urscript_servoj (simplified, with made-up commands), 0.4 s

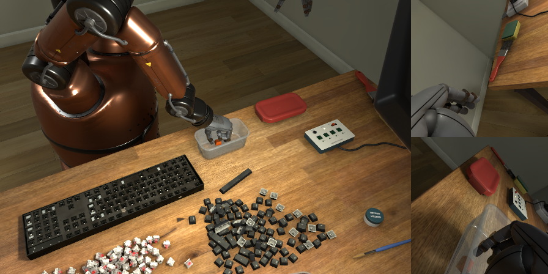R joints 0 38 -5 128 -13 -17 -22, 452 -120 19, -1 0 -100, 89 46 0, 16, tips 13 19 104, 12 60 106, 5 37 59, -9 34 54. L joints 4 29 -16 84 3 27 -23, 594 337 203, 0 0 -100, -100 0 0, 81, tips 13 10 103, 18 -89 104, 3 -89 105, -11 -90 102. Torso joints 19. Camera 580 -796 770, -16 66 -73, 97 24 0
right: servoj([-0.0035, 0.6549, -0.0861, 2.2270, -0.2313, -0.3038, -0.3908])
right: rq_move(204)
right: set_thumb([0.013, 0.019, 0.104])
right: set_index([0.012, 0.060, 0.106])
right: set_middle([0.005, 0.037, 0.059])
right: set_ring([-0.009, 0.034, 0.054])
left: servoj([0.0642, 0.5073, -0.2764, 1.4692, 0.0455, 0.4654, -0.4076])
left: rq_move(0)
left: set_thumb([0.013, 0.010, 0.103])
left: set_index([0.018, -0.089, 0.104])
left: set_middle([0.003, -0.089, 0.105])
left: set_ring([-0.011, -0.090, 0.102])
set_torso([0.019])

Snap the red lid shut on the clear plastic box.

right: servoj([-0.0271, 0.5826, -0.0840, 2.2375, -0.2197, -0.2401, -0.3831])
right: rq_move(206)
right: set_index([0.012, 0.059, 0.106])
right: set_middle([0.005, 0.037, 0.062])
right: set_ring([-0.009, 0.034, 0.055])
